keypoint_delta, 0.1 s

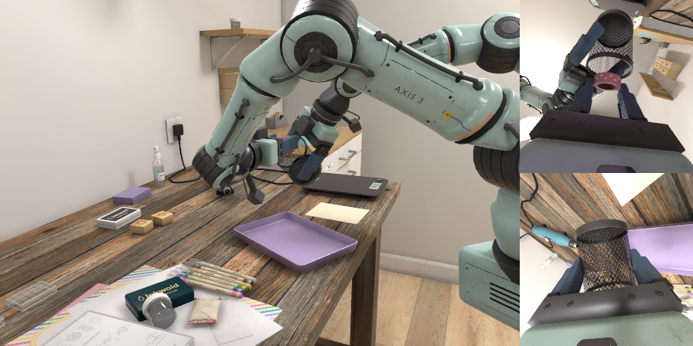R 75 241 940, -47 84 25, 40 46 -79, 82. L 44 183 891, 57 0 82, -82 2 57, 44. Camera 387, -1 27 96, 100 3 0

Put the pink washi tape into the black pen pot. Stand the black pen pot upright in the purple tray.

R500500500504504492496495508 L502504504509500494492500505
